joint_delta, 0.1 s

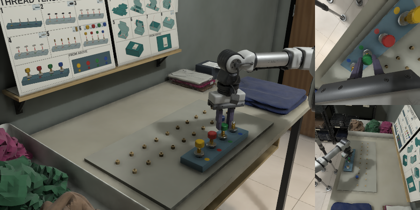R joints 71 89 -89 138 -91 92 90, 566 -12 91, 1 0 -100, 40 92 0, 26. Torso joints 631. Base. Camera -42 793 597, 70 -59 -40, -64 -77 0

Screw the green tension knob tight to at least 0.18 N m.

R502494499500496502798490 T502
